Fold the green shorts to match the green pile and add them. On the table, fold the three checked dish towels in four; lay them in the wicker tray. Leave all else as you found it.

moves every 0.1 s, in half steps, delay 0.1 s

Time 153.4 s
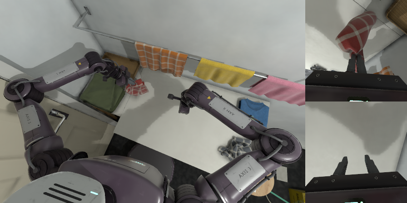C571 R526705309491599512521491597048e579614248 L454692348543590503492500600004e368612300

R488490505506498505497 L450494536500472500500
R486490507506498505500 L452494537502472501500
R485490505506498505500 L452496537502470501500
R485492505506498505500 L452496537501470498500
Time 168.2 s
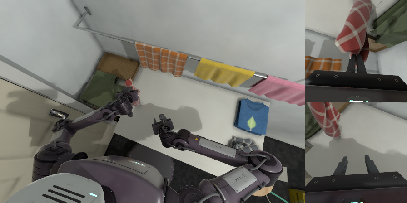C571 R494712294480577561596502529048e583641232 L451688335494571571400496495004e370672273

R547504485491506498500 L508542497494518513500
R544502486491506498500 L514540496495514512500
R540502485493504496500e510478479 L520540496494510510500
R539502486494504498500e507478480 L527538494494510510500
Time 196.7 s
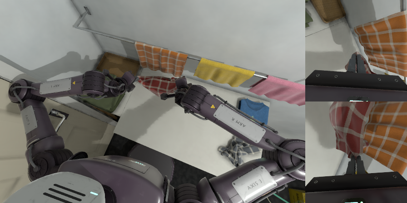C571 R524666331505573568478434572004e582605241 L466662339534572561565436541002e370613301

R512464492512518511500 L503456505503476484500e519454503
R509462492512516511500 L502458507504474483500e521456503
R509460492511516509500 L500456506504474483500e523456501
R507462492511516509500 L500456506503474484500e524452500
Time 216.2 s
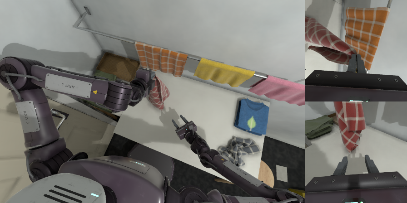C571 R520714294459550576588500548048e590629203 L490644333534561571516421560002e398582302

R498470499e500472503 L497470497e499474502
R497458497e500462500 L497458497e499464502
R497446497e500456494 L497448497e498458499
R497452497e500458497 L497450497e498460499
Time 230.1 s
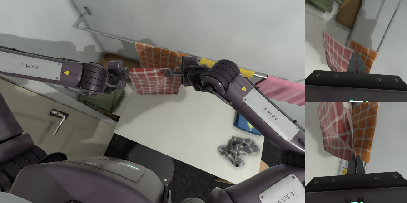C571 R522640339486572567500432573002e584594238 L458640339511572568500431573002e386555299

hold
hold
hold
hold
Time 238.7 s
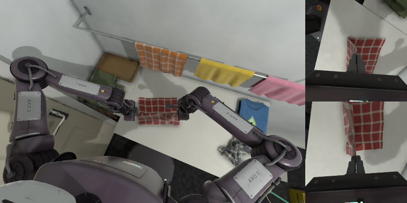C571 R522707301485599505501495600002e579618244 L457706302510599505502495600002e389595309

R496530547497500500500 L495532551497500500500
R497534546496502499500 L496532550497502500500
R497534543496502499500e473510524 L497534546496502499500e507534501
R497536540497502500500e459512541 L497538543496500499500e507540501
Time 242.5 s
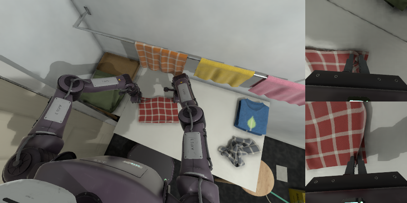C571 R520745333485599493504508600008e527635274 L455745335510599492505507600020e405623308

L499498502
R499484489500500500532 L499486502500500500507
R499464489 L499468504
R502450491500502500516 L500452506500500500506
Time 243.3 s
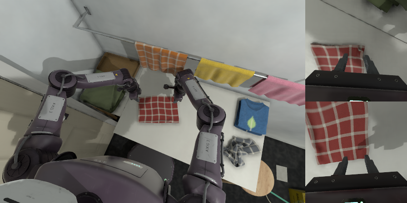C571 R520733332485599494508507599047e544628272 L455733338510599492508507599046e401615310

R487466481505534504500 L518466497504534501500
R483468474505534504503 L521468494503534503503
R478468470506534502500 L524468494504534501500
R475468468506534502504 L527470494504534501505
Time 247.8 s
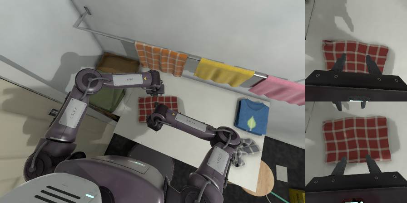C571 R489723300500593537600500500055e561653255 L489724338500600507600500500055e430614308

R498540499e499540502 L498538499e504546498
R498538499e499540502 L498538499e503544500
R498530499e499538504 L498530499e501538498
R498516499e499524504 L498516499e501524498
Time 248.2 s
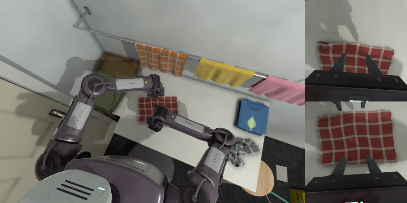C571 R489732299500593537600500500055e561663255 L489733338500600507600500500055e430623308

Re497506503
hold
hold
hold
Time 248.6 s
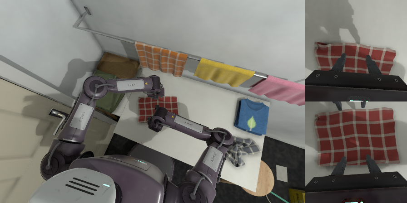C571 R489734300500593537600500500055e560665256 L489735338500600507600500500055e430625308

hold
R500506497 L498506496
R498512496 L497512495
R498520496498500499500 L497518495
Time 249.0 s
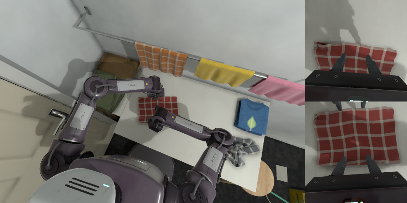C571 R489736299500593537600500500055e561666255 L489736338500600507600500500055e430626308

R500524497 L500524494
R498524496 L500526494
R500524497 L498524493
R498526496499500502500 L497524495
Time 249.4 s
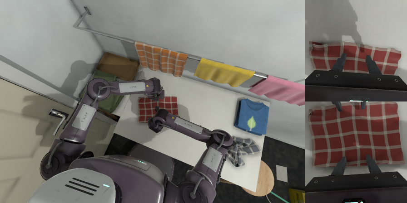C571 R489741299500593536600500500055e561667254 L489742337500600507600500500055e431629307

R498524496 L497524495
R500518497498498499500 L498520493
R500512497 L500512494
hold
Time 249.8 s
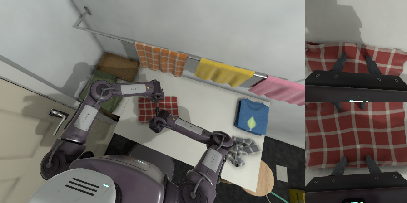C571 R489746299500594535600500501055e561669252 L489747336500600507600500500055e432633307

hold
hold
R498502499 L497502500
R498504499500500500490 L497504500500500500493
R498504499500500500490
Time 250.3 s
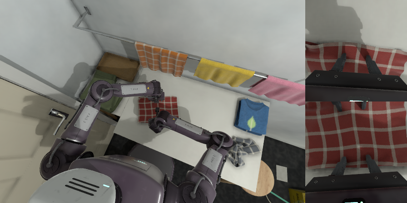C571 R489746299500594535600500501055e561669252 L489747336500600507600500500055e432634307

R500504497500500500490
L498502499500500500490
hold
R498502499500500500503 L497502497500500500503
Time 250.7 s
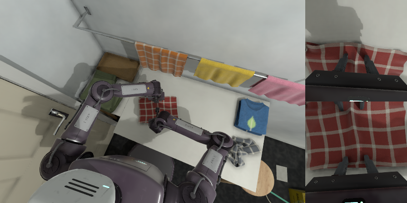C571 R489747299500594535600500501045e561669252 L489747336500600507600500500045e433634307

R498502499500500500494 L497502497500500500494
R500502497498500499490
R500502497498500499490 L497502497500500500494
R498502499500502500490
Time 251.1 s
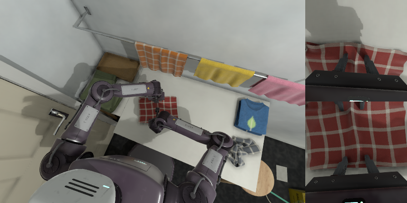C571 R489747299500594535600500501048e561669252 L489747336500600507600500500045e433634307

hold
hold
R500502497500500500494 L498502499500500500492
hold
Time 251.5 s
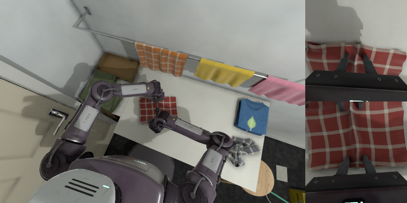C571 R489747299500594535600500500038e561669252 L489747336500600507600500500040e433634307

hold
R500502497498500499490
L497502497500500500493
R498502499500500500503
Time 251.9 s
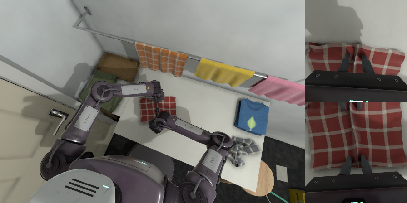C571 R489747299500594535600500500025e561669252 L489747336500600507600500500032e433634307

R498502499500500500494 L497502497500500500493
hold
R498502499500500500490
R498502499500500500490
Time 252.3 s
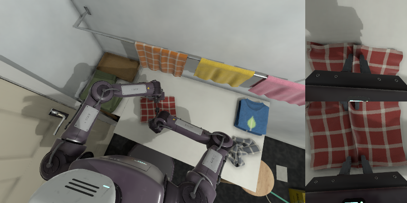C571 R489747299500594535600500500027e561669252 L489747336500600507600500500019e433634307

R500502497500500500490
R500502497498500499503
hold
hold
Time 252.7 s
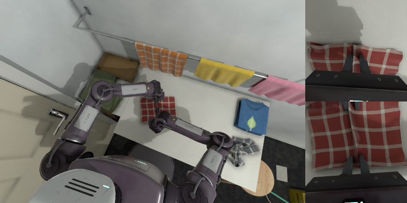C571 R489747299500594535600500500018e561669252 L489747336500600507600500500019e433634307

R500502497500500500500
R501502498500500500495 L497502497500500500492
hold
R498502499500500500495
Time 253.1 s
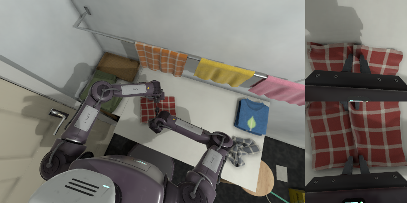C571 R489747299500594535600500501017e561669252 L489747336500600507600500500019e432634307

R498502499
hold
hold
R500502497498500499493 L496502499500500500494
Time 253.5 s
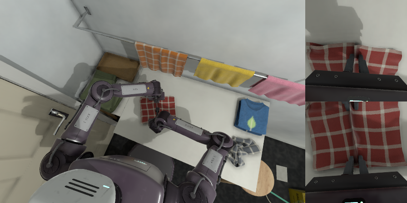C571 R489747299499594535600500501013e561669252 L489747336501600507600499500013e432634307

R500502497498500499493 L496502499502500501494
R498504499500500500504
hold
hold
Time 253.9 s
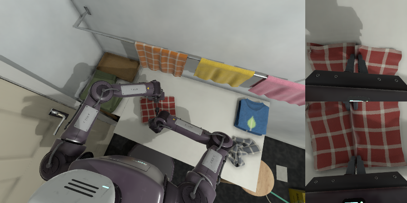C571 R489747299500594535600500501004e561669252 L489747336500600508600500500009e432634307

hold
R498500499 L498500499500500500500
hold
hold
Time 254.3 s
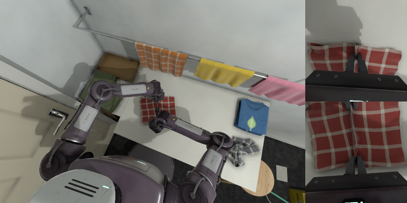C571 R489747299500594535600500501007e561669252 L489747336500600508600500500009e432634307

hold
R498500499
R498500499500500500495
R498502499 L498504499
R498504499 L498506499
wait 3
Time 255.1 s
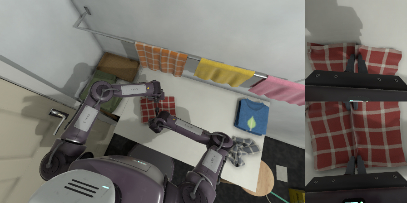C571 R488747299500594535600500501003e561669252 L489747336500600508600500500009e432634307

hold
hold
R500488500 L498488499
R500470500500498500500 L498470499500498500500
R501452498 L499456502
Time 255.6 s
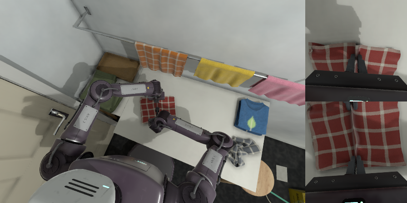C571 R489745299499594535600500501003e561669252 L489745336500600508600500500006e432633307

R503442497500498500500e502480515 L498444499500498500500
R504442498500496500500e504464522 L498440499500496500500
R504444501500496497500e508452531 L499442502501494498500
R510442504501490496500e512440529 L502442504501490496500
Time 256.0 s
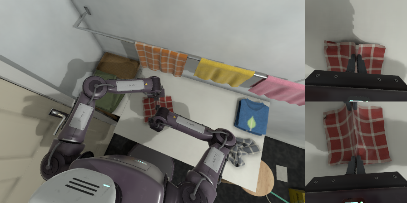C571 R490733299498593536600500504003e562664255 L489733336500600508600500503005e429626308

R518440507501484493500e517428526 L502442507501484496500
R525440511499480492500e524420518 L505440510500482494500
R529442512499480492500e526416510 L506440511501480493500
R534448513501480493500e527420497 L506448511501480493500
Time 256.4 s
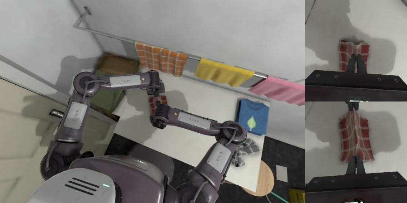C571 R495720301499593536599495516003e566649260 L490720338504600508599495515005e425619309

R535458515501480493500e526430488 L505458510501480493500
R534472516501480493500e524444484 L502472510504480493500
R528484517501480493500e520468483 L500486506504480493500
R527492515504480493500e518486479 L499494504504480493500
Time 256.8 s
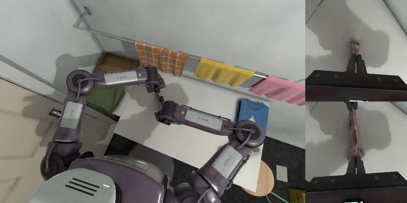C571 R502712305498593537595490531003e571633258 L491713341508599511595489530005e422615309

R527496515504478493500 L500496503504480493500
R524496515504478493500 L500498500505478491500
R524498515507478492500 L497498500505478491500
R522498517507478492500 L499498502504478493500
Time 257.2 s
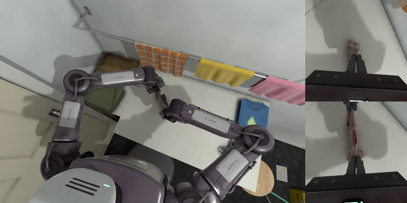C571 R508712309497592539587484546003e576631253 L492712342511598516588483545005e418616310

R522498517505478491500 L499498502505478494500
R522496517505478491500e514508481 L499498502507478492500
R522498517507478492500e515510476 L499498502505478491500
R522498517505478494500e513498479 L497498500504478493500
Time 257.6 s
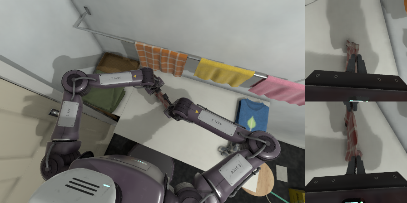C571 R514711313495591542577477559003e579631248 L492712343514597522578476558005e415618310

R520498517504480493500e511496488 L496498502504478493500
R515496513504484493500 L496498502504484495500
R509498508504488495500 L497498500504490495500
L497498497503494497500
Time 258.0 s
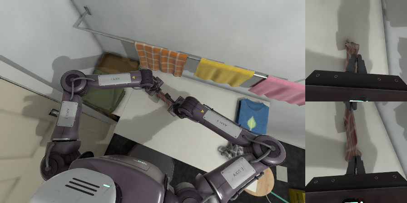C571 R518711317494590544567471568003e581631245 L492712343515595526568471567005e413619311

hold
hold
hold
hold
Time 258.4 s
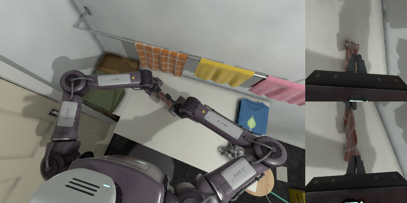C571 R518711317493589544566471569003e582631244 L492712343515595527566470568005e413619311

hold
R492512493501500498500 L492512493501500498500
R488526487503500497500 L485526487503500497500
R477530477505500494500 L476532479504500495500
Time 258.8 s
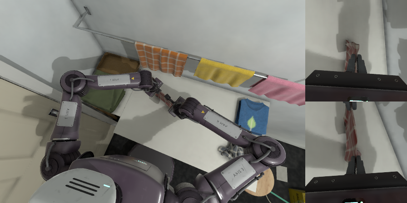C571 R518713316494589545566470569003e582632244 L491714342516595528566469568005e412620311

R468526470507500492500 L468528470507500495500
R463522463507500492500 L463524463508500494500e460508500
R462522459505498494500 L460522460507500492500e460506500
R463526460505500494500 L462524461505500494500
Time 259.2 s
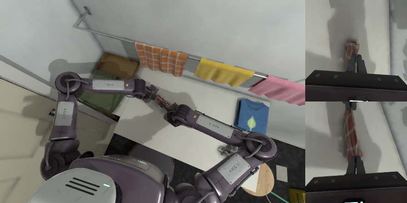C571 R511719310498587549564464567003e579636247 L484720336520593532565463567005e405623311

R465530464505500494500 L465530464505500494500
R466534465505500494500 L468536467504500495500
R468534467504500495500e475526526 L468536470504500495500
R471536467504500495500e476526524 L468536467505500497500
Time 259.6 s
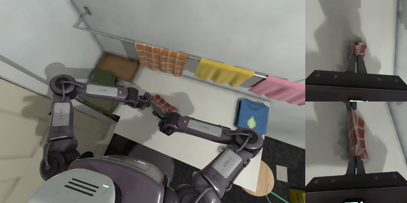C571 R503727302502585552563458566003e575642252 L477727328524591535563458565005e396626311

R471538467504500495500e474532520 L468536467505500497500
R469540468504500495500e473536519 L471540469504500495500
R471540469504500495500e471534518 L472542471504500495500
R472542471e473528516 L472542471
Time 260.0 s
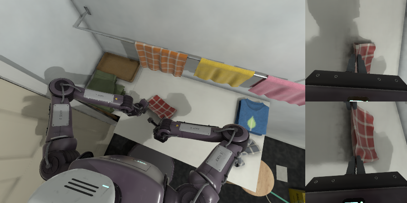C571 R497736295504584555561455565003e569649257 L470736321526589538562454564005e390631309

R476542473504500498500 L474540472503500497500e471540488
R482532479 L479534479e472540486
R488520484 L485522484
R494510489 L494510492
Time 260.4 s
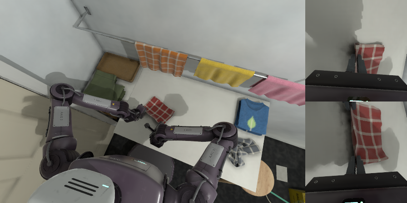C571 R492743291505582557561452563003e563654260 L466744317528588539561452563005e385638307

hold
hold
hold
R509486508 L509484511
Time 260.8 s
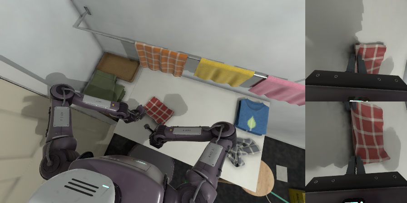C571 R492745290505582556561452564003e562655261 L465745316528588539561452563006e384639307

R520468520 L518468521
R528454529 L528454529
R535446533 L534444535
R535440533 L536440534
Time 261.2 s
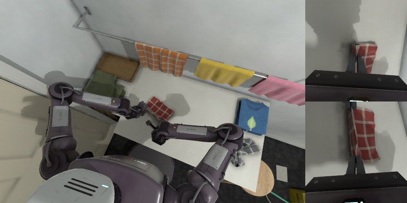C571 R496737295505583556561453564003e566652258 L470737321528588539561452563005e386636308

R535438533501500498500e525464487 L535438533e523470507
R536438532504498495500e523458488 L533438532504498498500e523468507
R535436530507498495500e524460484 L533436529508498497500
R535436530511496494500e527462478 L534436527511496494500
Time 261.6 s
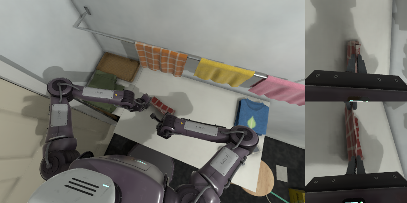C571 R503725302505582557560451564003e573644254 L477726328528587540560451563005e390630309

R536434529514494493500e530462468 L536436526512496492500
R537434527514494493500e532462464 L534434525512496492500
R537432524515494492500e531464461 L533432523514494491500
R534432525517494493500e529470454 L531432522515494492500
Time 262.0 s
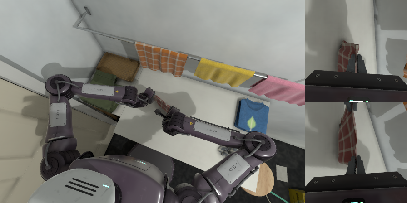C571 R513709309507575566554442561003e579635248 L485710335532581549555442560005e393625310

R533432526517494493500e526474451 L531432522515494492500
R533430526515494492500e523474456 L528432522512494492500
R531428525515494492500e518474458 L527430524514496491500
R526428525515494492500 L524430524514494491500
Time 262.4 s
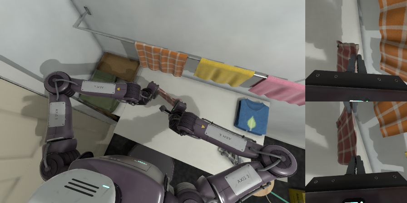C571 R521694315507566574548432556003e585629237 L493694340535573559548432555005e397619310

R526428525514494491500 L523428523515494492500
R526428525515494489500 L521426524516494490500
R523426525516494490500 L520428523516494490500e514474496
R521424524516494490500 L518426521516494490500e517472496
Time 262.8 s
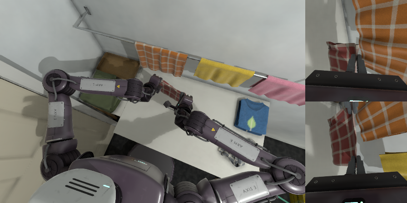C571 R527679321508557582540423550003e588625229 L498679345537563568541423549005e400615310

R520426523514494491500 L515426519515494492500e517476496
R514442517512496492500 L511442515511494494500
R509460511510496495500 L506462511508496494500
R503478505 L502480504
